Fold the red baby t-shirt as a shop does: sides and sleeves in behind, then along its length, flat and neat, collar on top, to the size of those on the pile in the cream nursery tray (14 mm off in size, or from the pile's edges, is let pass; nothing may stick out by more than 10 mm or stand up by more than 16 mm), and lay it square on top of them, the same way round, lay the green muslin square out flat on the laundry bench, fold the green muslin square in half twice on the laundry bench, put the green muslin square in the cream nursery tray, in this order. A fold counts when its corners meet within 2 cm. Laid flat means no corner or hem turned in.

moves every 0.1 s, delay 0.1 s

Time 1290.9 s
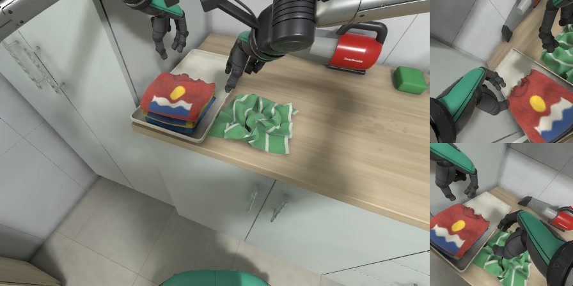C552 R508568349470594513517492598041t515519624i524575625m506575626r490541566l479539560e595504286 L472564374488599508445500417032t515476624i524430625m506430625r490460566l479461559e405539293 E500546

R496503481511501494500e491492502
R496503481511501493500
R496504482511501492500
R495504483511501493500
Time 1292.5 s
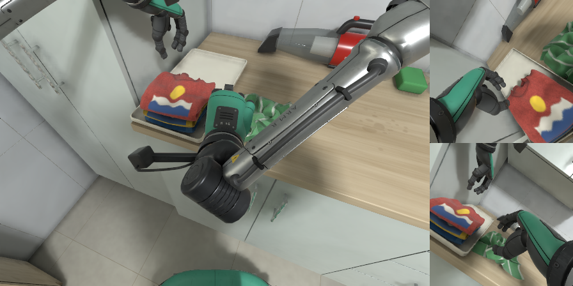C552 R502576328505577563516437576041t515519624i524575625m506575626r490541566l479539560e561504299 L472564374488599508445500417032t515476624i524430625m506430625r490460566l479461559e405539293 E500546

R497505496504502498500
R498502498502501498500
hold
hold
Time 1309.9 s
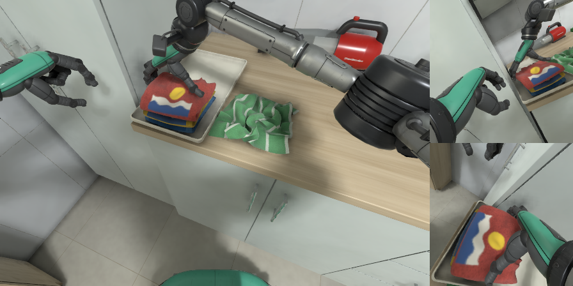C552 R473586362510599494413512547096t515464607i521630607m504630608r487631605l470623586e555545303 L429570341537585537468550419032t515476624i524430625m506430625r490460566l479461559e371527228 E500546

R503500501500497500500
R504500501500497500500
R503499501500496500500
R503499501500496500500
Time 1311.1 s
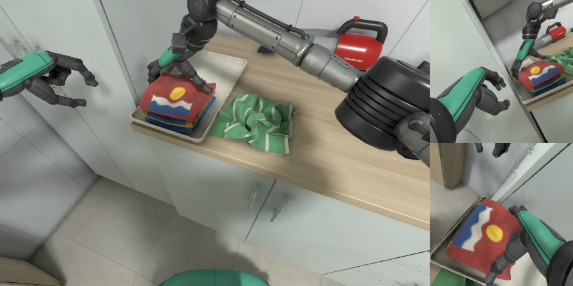C552 R476587363511599496407512535096t515464607i521630607m504630608r487631605l470624585e556545303 L429570341537585537468550419032t515476624i524430625m506430625r490460566l479461559e371527228 E500546

hold
R500500500
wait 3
R501500500
R501500500500499499500
R502500499
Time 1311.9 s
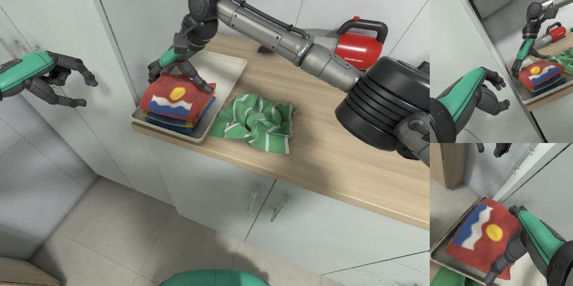C552 R477587363511599496407512534096t515464607i521630607m504630608r487631605l470624585e556546303 L429570341537585537468550419032t515476624i524430625m506430625r490460566l479461559e371527228 E500546

hold
R502500499
R502500499500499501500
R502500500
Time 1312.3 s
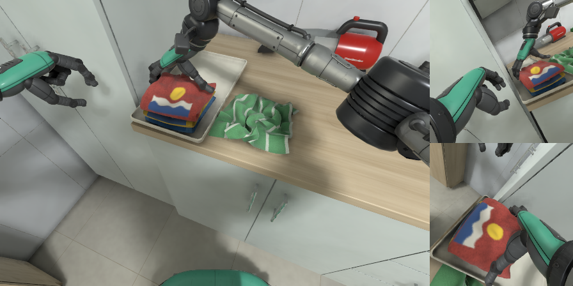C552 R478587363512599496406512533096t515464607i521630607m504631608r487631605l470624585e556546303 L429570341537585537468550419032t515476624i524430625m506430625r490460566l479461559e371527228 E500546

R502500500500499500500
R502500499
R501500499500499500500
R501500499
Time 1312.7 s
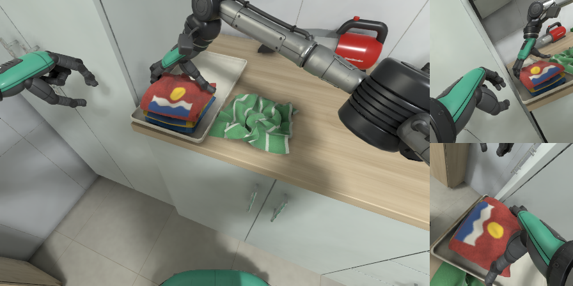C552 R478587363511599496406512532096t515464607i521630607m504631608r487631605l470624585e557546303 L429570341537585537468550419032t515476624i524430625m506430625r490460566l479461559e371527228 E500546

R501500499
hold
R501500500
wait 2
R500500500
R499500500
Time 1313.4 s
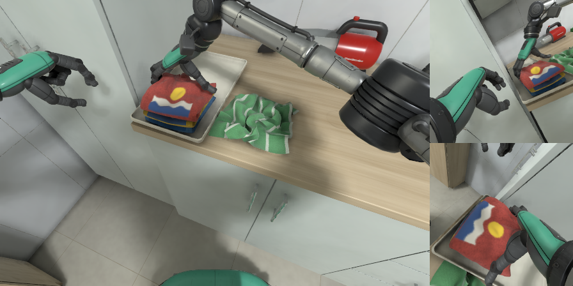C552 R479587363511599496406512531096t515464607i521630607m504631608r487631605l470624584e558546303 L429570341537585537468550419032t515476624i524430625m506430625r490460566l479461559e371527228 E500546

R498500501500499500500
R497499501
R496499501
R497499501
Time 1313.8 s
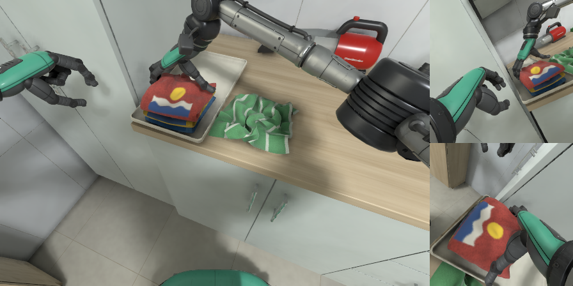C552 R478587363511599496405512530096t515464607i521630607m504631608r487631605l470624584e557546303 L429570341537585537468550419032t515476624i524430625m506430625r490460566l479461559e371527228 E500546

R497499501
R497499501
R496500501
R496500501
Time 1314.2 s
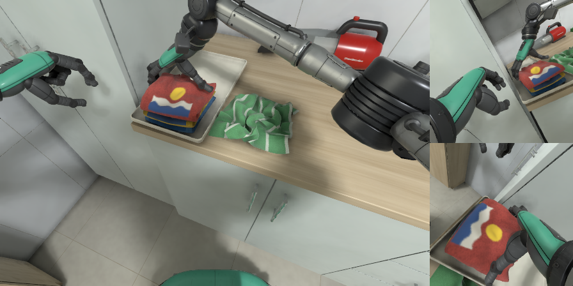C552 R476587364511599496405512530096t515464607i521630607m504631608r487631605l470624584e555546303 L428570341537585537468550419032t515476624i524430625m506430625r490460566l479461559e371527228 E500546

R497499502
R497499502
R497499501
R497499500
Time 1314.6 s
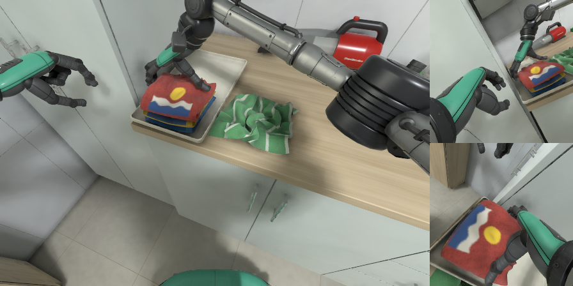C552 R475587365511599496405512530096t515464607i521630607m504631608r487631605l470624584e553545303 L428570341537585537468550419032t515476624i524430625m506430625r490460566l479461559e371527228 E500546

R498499500
R498500501
hold
hold
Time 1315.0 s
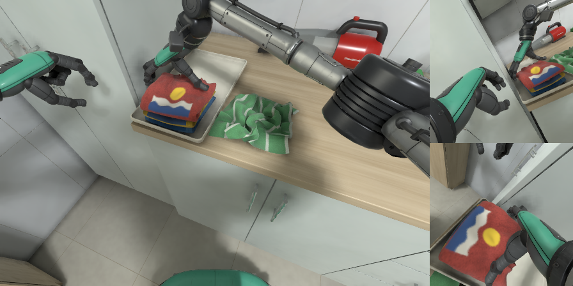C552 R474587365511599496405512530096t515464607i521630607m504631608r487631605l470624584e551545303 L428570341537585537468550419032t515476624i524430625m506430625r490460566l479461559e371527228 E500546

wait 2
R499499500
hold
R499498500
R499497501
